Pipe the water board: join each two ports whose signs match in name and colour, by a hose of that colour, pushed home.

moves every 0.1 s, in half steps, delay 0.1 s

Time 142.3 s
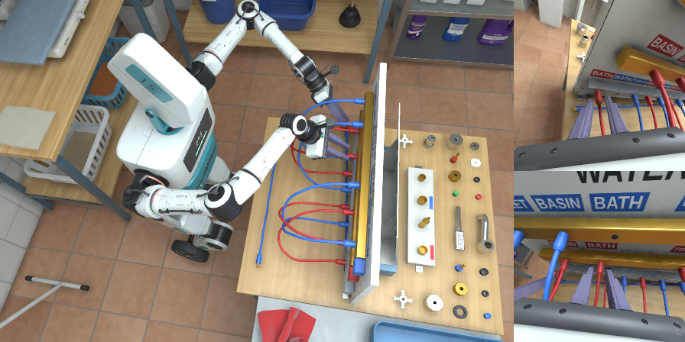C564 R544790405565576503484517403028e453742345 L553820452558566452486450415028e466765539

R436446502500506502500 L465472511502496502500
R433460495498514502500 L457472512503488506500
R424494478499528504500 L441478514505476509500
R418528460499542506500 L426486518510464513500
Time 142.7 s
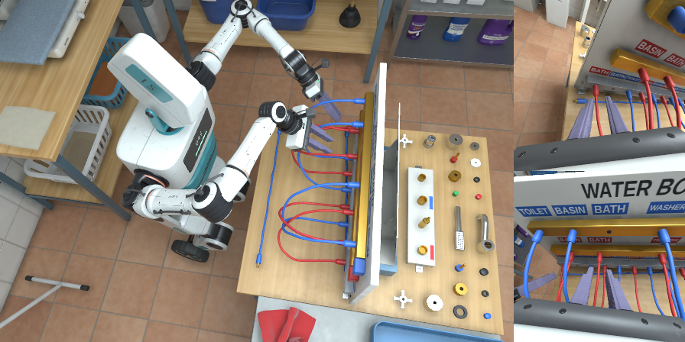C564 R529780405565576498477517404028e448733342 L544814454559568457493451413028e460767543

R415550449497548506500 L423494516514456514500
R414562445497548506500 L427502514516454516500e539456471
R415566438497548506500 L433510509516454516500e554440453
R415566435497546508500e494494499 L436516504516454514500e564434437
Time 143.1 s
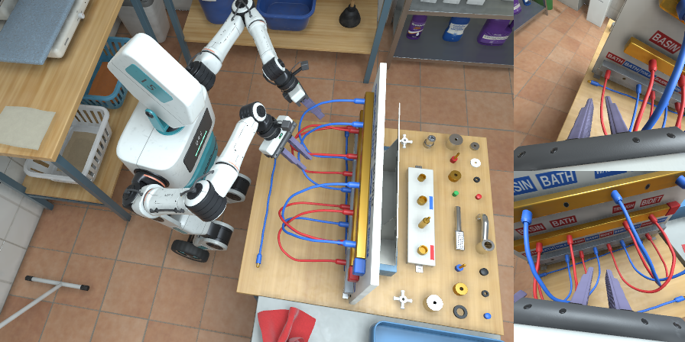C564 R510791393557578475444514418028e444728341 L527813457561578484527461412028e463763541

R418566432497546508500 L440522502516456514500
R422566430497546506500 L441522500516456514500
R426564425499544506500 L443526497516456512500
R429562419499544506500 L445528497516456512500
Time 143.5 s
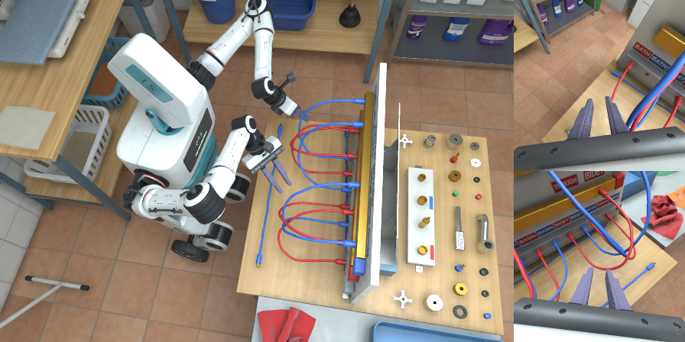C564 R492806378541580456419510442028e444728340 L514817458553583514559475423028e477749525

R432560414497546506500 L445530495516454512500
R438558413495548507500 L445532495515454510500e543482400
R444556409495548507500 L445532495515454508500
R451554406495548507500e495524460 L447532495515452508500
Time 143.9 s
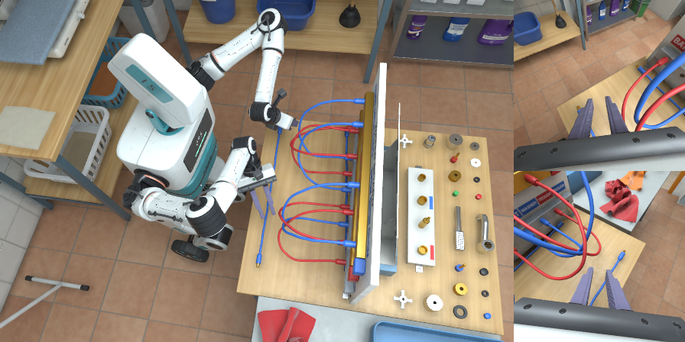C564 R477819359519580443403505474028e444733333 L502824457537584540583489446028e488743502

R460552406495548507500 L451532494517452508500e521502413
R471548415495546505500 L457532498517456506500e512498422
R485540433495534505500 L472526500513466504500e510508450
R496528456494522503500 L484520504508478503500
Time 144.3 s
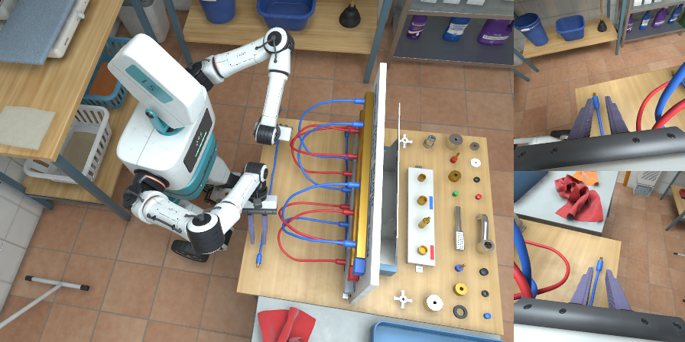C564 R469830339494578437400500510028e443739324 L491831456516578560597498477028e493744483

R503514479496510501500 L493512505
R503504494 L498506502500498502500
R502500500500500500500
hold
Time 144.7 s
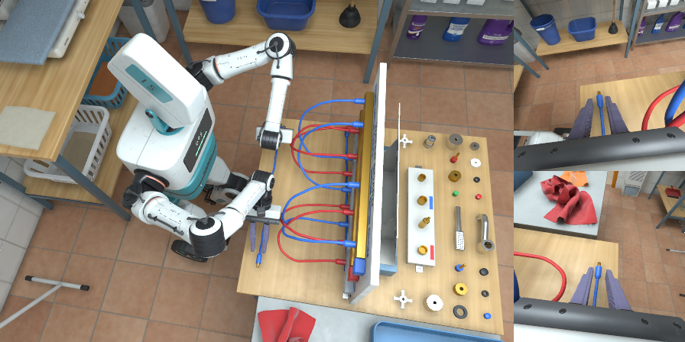C564 R469833334489576436401500516028e444742322 L490833457510577564599500484028e494746479

R500500500
hold
R500502498 L500500502
R499510494 L501510506
R498520488 L501520510
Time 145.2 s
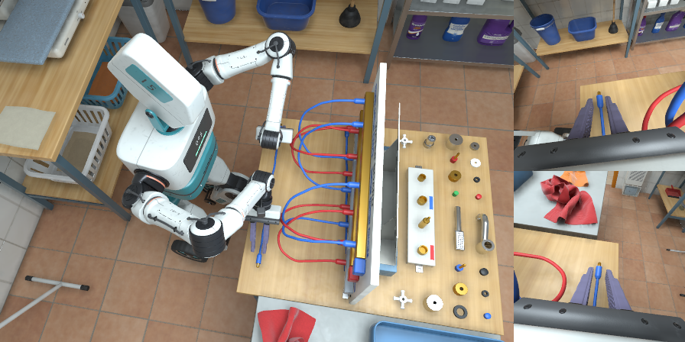C564 R469833334489576436401500516028e444743322 L490833457510577563599500484028e494746480

R498532482 L502532516500502500500
R495540480 L503540520
R496538484 L502536514
R499530492 L501526508
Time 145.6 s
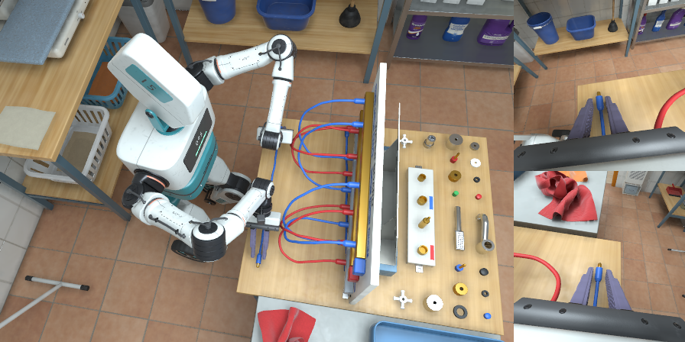C564 R469841330489576436401500517028e444746320 L491841461511577563599500483028e496750481

R499520496 L500518502
R500510498 L500510500
R500504500
hold
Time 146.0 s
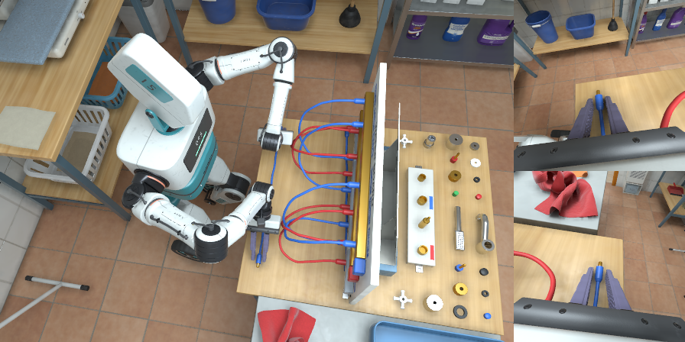C564 R469844330489576436401500516028e445749320 L491844461511577563599500483028e496753481

R500500500502500500472 L500500500500500500472
hold
hold
hold
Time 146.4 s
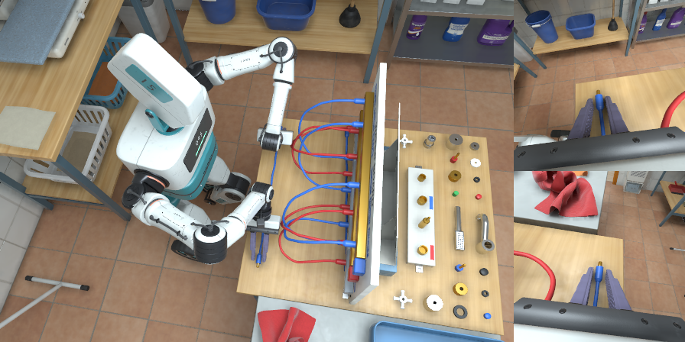C564 R468844330490577437401500516018e445749319 L490844461511577563599500483024e496753481

hold
hold
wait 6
R500490500 L500490502
R500476500 L500476502
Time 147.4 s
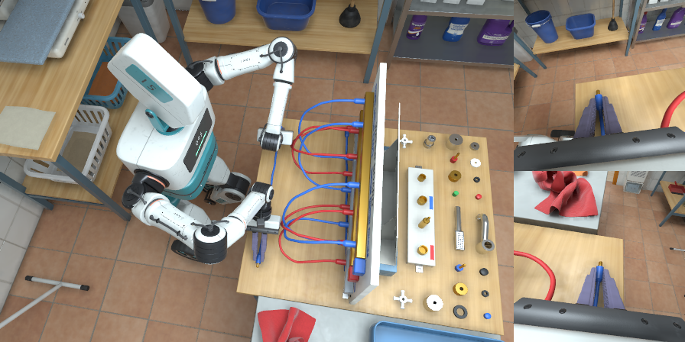C564 R468844330490577437401500516015e445749319 L490844461511577563599500483015e496753481

R500454498 L500454502
R502430500500498500500 L502434502498502498500
R507410507502490500500 L511428505496510497500e476448533
R511400519504480499500 L519434508493520495500
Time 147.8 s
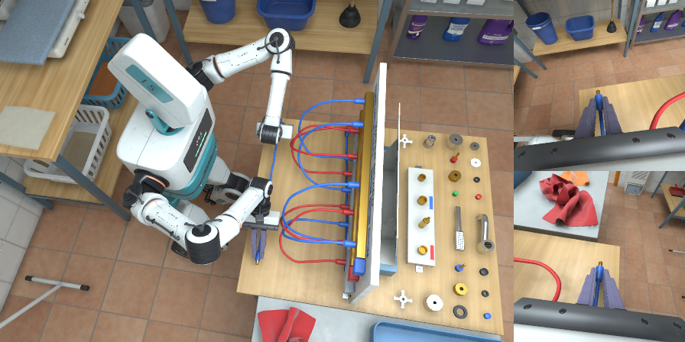C564 R469832330492577437401500514015e441743318 L491832461513578561598499481015e494747485

R515396534504468499500 L529450506491528493500
R520396546502460500500e465440513 L539464503487534492500
R524400557502458498500e470446520 L542474500485538492500
R527406565502458498500e475454521 L544476496485540492500
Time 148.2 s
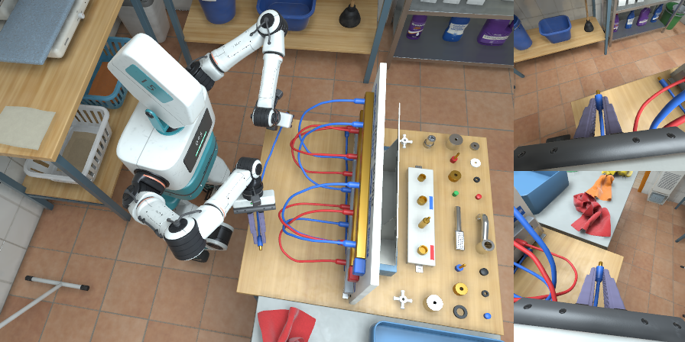C564 R473809338509579440401501488015e432730318 L498822463530582549591491460015e488739496

R529410569502460498500 L545478490485538492500
R536412572502460498500 L547480488485538492500
R542420575500458498500 L547482486485538492500
R549424578500458498500 L544482484483538492500
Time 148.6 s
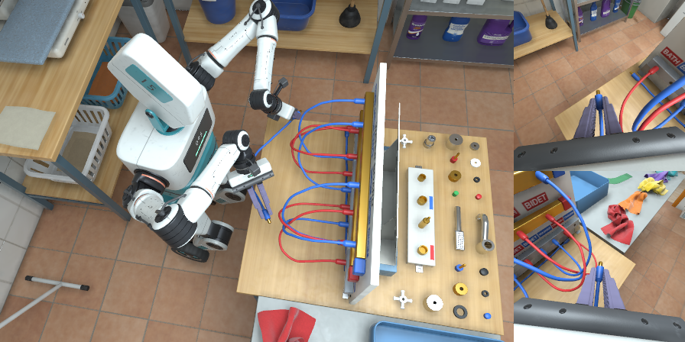C564 R480789354528580447410503457015e428721324 L508817461547584528574480436015e482740512

R557430579500460498500 L546482484483540490500
R567436580500460498500e511486541 L546484482482540488500
R575446579498458498500e516492542 L544488480480540488500
R583454576498456498500e523502539 L542488478480542488500
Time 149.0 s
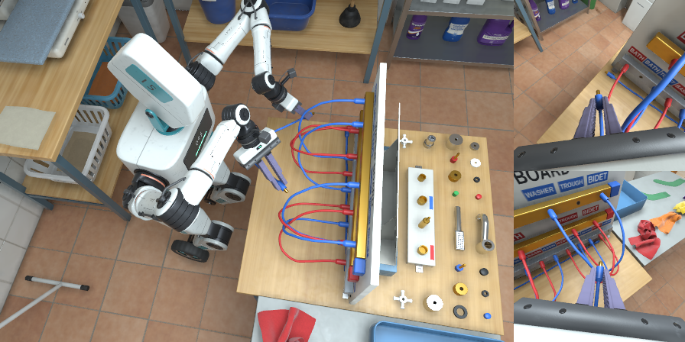C564 R493773372544579458428503431015e430718332 L519814457557582500550465421015e473749529

R590464573498456498500 L540488479480542486500
R596472568498458498500 L538488479478542487500
R601484563498458498500 L536490479478542485500
R605494559498458498500 L536492479480542484500
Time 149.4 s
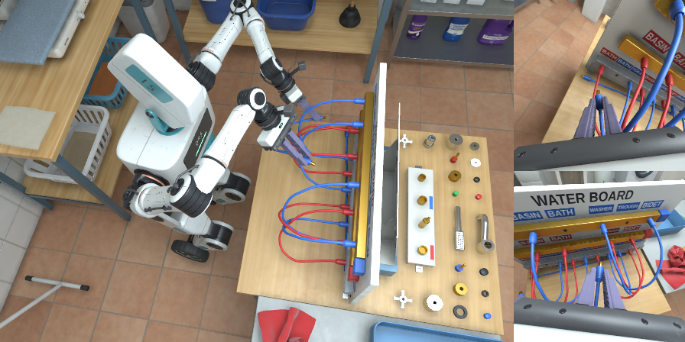C564 R514766388555578472454501411015e437720342 L527811452560574468519449416016e461763542

R601504549498460498500 L533498477482538484500
R592512538498466498500 L533504475482534486500
R568516523500476498500 L534518469489522489500
R544516510500486498500 L537532463493512495500
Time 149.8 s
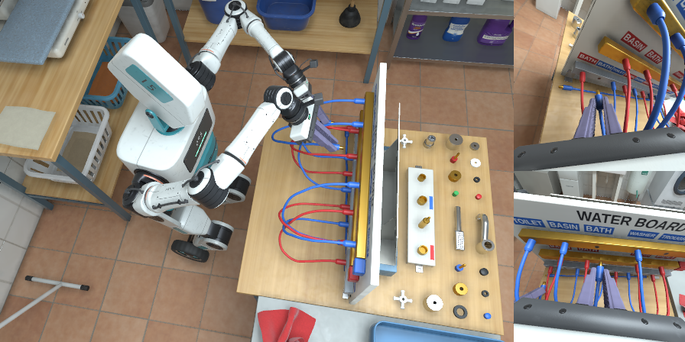C564 R535767398561578487480500402015e446727349 L535812447555561443491437423016e454771547

R528516500 L537542459
R520516497 L539544459
R514514498 L535542461
R512510496 L528536468
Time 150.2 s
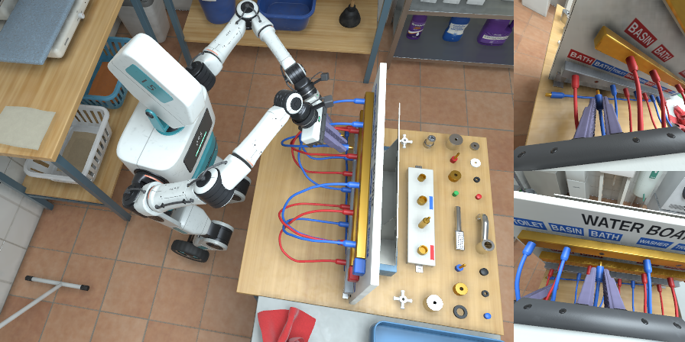C564 R541770399562578489484500401015e449731351 L544821438554559440487436425016e465766540

R508506497 L517522480
R502504500 L509510491
R500502500 L504502497
hold
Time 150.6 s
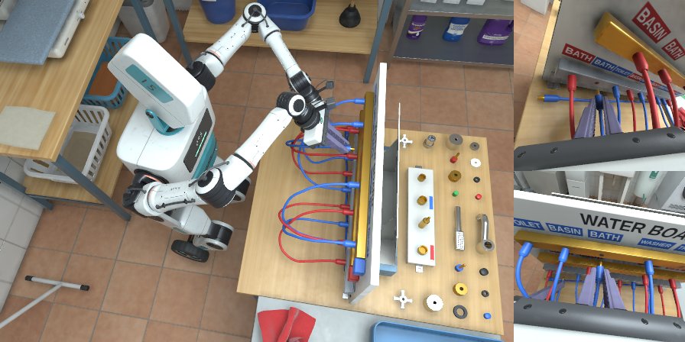C564 R542772398562578489484500401015e449732352 L547825434554560440487435425016e471765535

hold
R508500499502500500500 L510500499502498498500
R514498496 L518500498
R518500496500500498500 L524500497500498498500
R520500497500500498500 L524500497500498498500
